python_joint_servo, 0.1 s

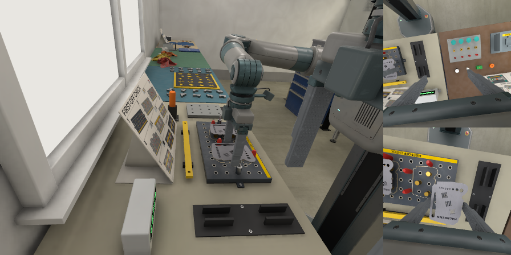R joints 96 10 -94 97 -85 86 -94, 557 54 99, 1 0 -100, 0 100 0, 99. L joints 123 58 -101 92 108 -107 35, 570 431 312, 0 0 -100, 0 100 0, 128. Torso joints 687. Base. Camera 746 580 485, -9 -87 -49, -100 7 6
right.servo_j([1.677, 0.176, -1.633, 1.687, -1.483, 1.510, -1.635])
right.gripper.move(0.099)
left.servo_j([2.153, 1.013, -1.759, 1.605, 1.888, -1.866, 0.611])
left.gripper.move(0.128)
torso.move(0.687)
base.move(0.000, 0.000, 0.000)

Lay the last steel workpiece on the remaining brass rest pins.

right.servo_j([1.678, 0.314, -1.635, 1.859, -1.483, 1.513, -1.601])
right.gripper.move(0.089)
